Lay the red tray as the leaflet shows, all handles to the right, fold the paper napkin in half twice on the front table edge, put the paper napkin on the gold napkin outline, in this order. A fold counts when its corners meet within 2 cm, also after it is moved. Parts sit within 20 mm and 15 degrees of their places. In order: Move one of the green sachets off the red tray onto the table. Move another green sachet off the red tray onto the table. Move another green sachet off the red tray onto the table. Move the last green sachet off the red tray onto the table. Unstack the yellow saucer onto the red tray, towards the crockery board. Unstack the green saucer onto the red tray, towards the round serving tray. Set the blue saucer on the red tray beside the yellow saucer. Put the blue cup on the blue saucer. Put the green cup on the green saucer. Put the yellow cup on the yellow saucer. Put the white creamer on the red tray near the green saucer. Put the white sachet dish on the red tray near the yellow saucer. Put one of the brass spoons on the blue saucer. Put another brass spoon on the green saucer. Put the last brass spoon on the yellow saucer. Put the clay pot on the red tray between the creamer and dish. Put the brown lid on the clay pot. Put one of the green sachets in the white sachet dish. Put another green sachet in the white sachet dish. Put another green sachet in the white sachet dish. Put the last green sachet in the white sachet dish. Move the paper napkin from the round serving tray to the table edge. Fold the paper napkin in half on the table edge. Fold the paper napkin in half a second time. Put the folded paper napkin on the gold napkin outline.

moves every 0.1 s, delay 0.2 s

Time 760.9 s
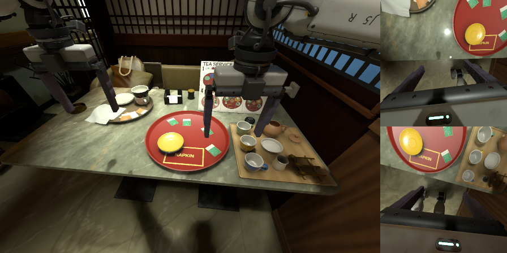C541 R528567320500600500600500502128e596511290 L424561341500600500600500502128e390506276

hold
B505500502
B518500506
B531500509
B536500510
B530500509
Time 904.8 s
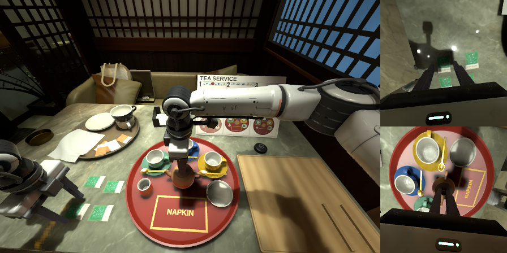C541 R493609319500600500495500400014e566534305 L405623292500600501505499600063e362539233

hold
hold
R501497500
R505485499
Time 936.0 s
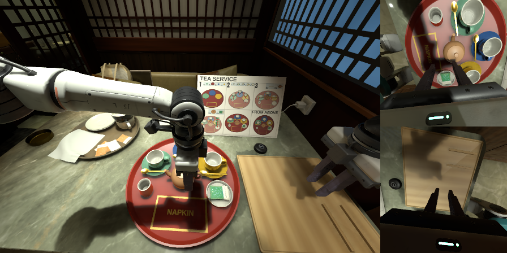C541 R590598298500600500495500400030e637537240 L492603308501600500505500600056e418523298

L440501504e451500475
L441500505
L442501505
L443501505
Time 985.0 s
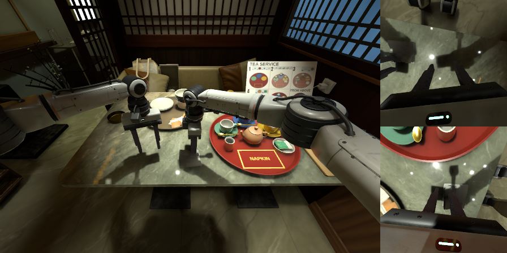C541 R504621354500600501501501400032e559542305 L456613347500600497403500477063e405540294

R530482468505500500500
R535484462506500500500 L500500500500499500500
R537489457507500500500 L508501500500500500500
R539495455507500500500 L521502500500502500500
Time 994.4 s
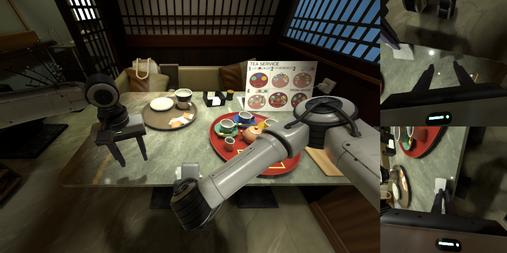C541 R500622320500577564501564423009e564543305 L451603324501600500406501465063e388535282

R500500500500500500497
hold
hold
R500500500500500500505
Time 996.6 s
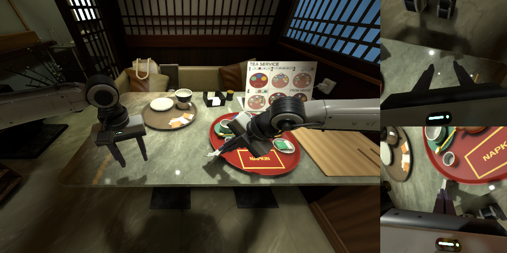C541 R534604338463588530568548445002e618525277 L451603324501600500406501465063e387535282

R538504507500472499500e511529491
R542510507500474500500e507527494
R544516508501478502500e504520496
R543521508501486503500e503515495
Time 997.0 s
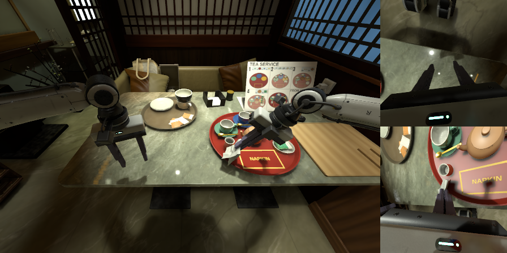C541 R551606342454588512585547476002e623536272 L451604324501600500406501465063e387535282

R541521506502493503500e504512494
R537519503502496503500e504511494
R533517501501498503500e504509493
R527515501501500504500
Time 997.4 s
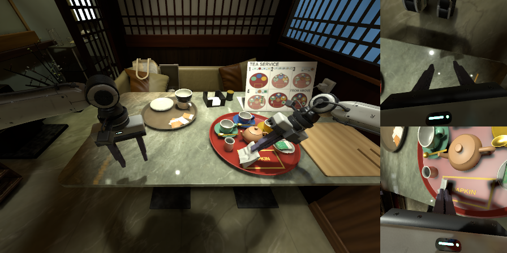C541 R569615344448585506584552489002e625542270 L451604324501600500406501465063e387535282

R522513501501500504500e502518494
R517510500501500503500e501528492
R512508500500500502500e498532493
R510506500500500501510e496531494
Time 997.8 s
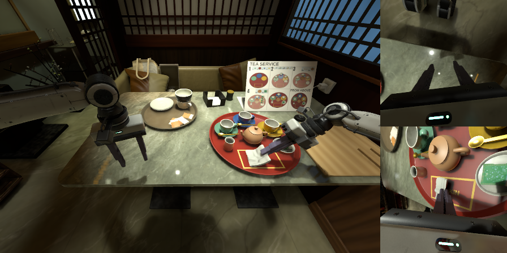C541 R579621345443582507581558490002e626549267 L451603324501600500406501465063e387535282

R506503500e497519496
hold
hold
hold
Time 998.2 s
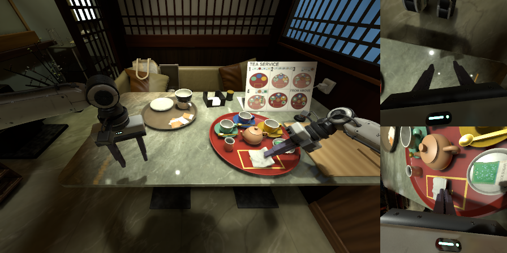C541 R582622344442581507581558490008e625558265 L451604324501600500406501465063e387535282

hold
R499500501500500500516
R497500501
R495501501500500500516
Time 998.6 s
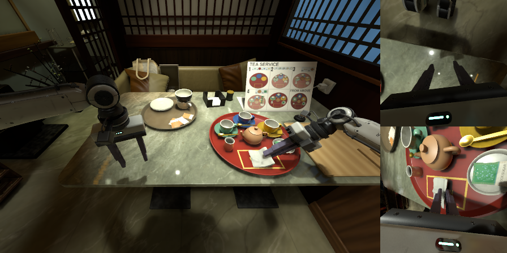C541 R582622345442581507581558490028e625558265 L451604324501600500406501465063e387535283

R496500502
R500500501500500500512
R505498501
R514497500500501499500e501503497
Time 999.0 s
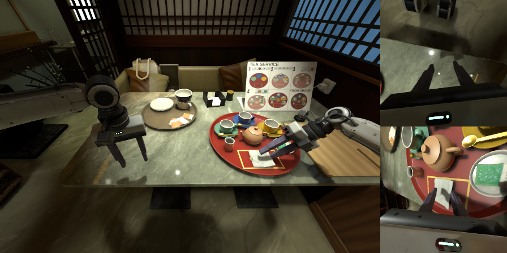C541 R580622345442581507580559490056e625558266 L451604324501600500406501465063e388535283

R524490498499505495500e506497492
R530482495498508490500
R530475491498509487500
R527475488497508487500
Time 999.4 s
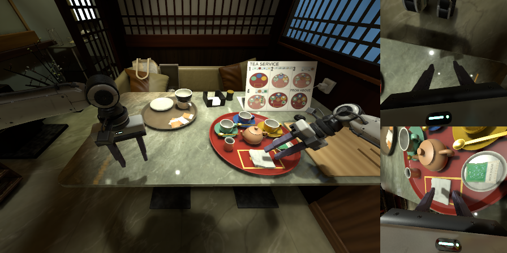C541 R590617344449585510584552484056e627556263 L451603324501600500406501465063e387535282

R521480490497506491500
R513486493498505494500
R506493496
R502498499
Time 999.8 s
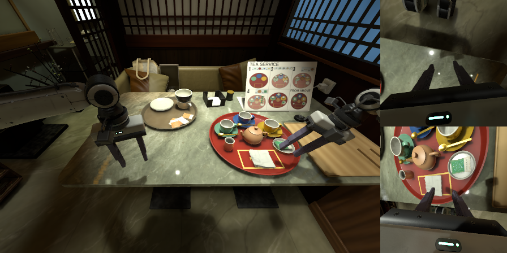C541 R599608340464592511588538473056e631550258 L451603324501600500406501465063e387535282

hold
R500500500
hold
hold
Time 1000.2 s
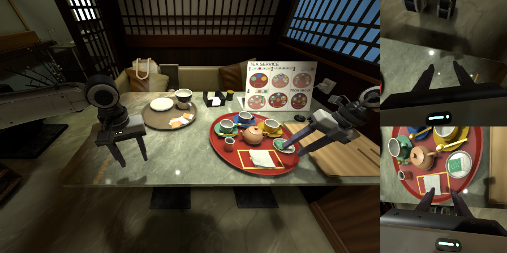C541 R600608340464593511588538473056e631549257 L451603324501600500406501465063e388535282

R502486496498505495500
R506472490496509490500
R511469474495513486500
R517475457493515485500
R518482453492515486500
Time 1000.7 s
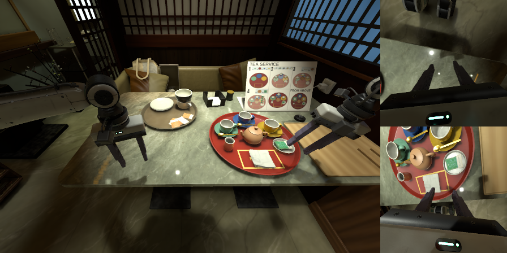C541 R602598334478597510588524460056e633545254 L451603323501600500406501465063e388535282

R515488458492513488500
R511492468493509492500
R508495478495506495500
R504498488497503497500
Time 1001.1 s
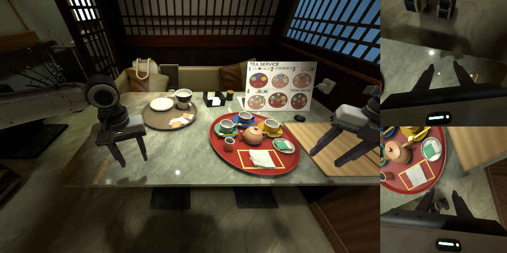C541 R609592316498600503581503442056e636541245 L451603324501600500406501465063e388535283

R501499496
hold
R500500500
hold
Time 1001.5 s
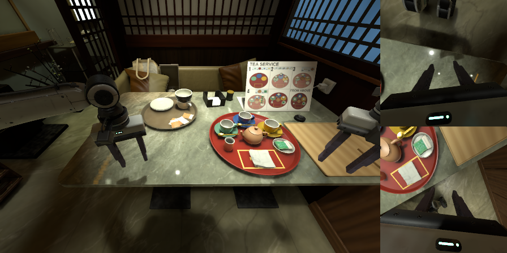C541 R610591313500600500580500440056e636541244 L451603324501600500406501465063e388535282

hold
hold
hold
hold
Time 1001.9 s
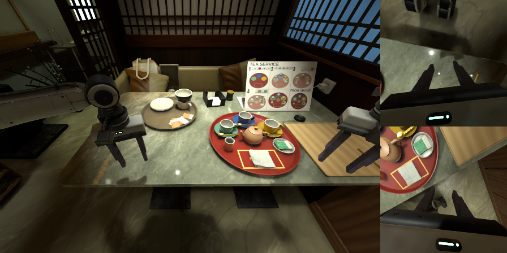C541 R610591313500600500580500440056e636541244 L451603324501600500406501465063e388535282

hold
hold
hold
hold
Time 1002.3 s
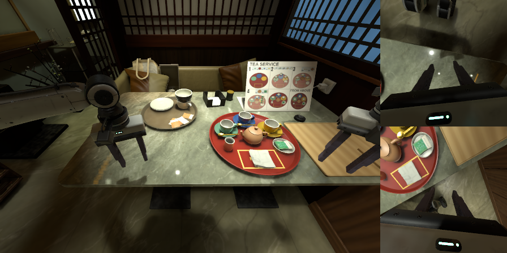C541 R610591313500600500580500440056e636541244 L451603324501600500406501465063e388535282

done
